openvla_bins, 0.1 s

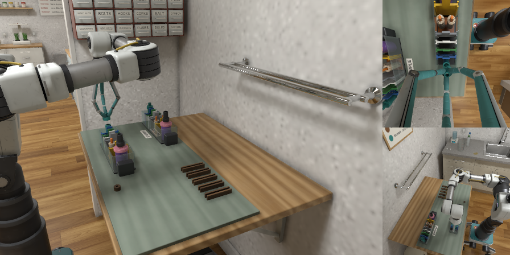R -355 -56 1205, 0 93 37, -100 -3 6, 9, tips 0 -8 198, 10 6 198, -11 7 199. Base. Camera 1332, 0 -93 -38

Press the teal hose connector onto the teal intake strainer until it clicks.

128 129 128 128 128 128 0 128 128 128 128 128 128 128 128 128 128 128 128
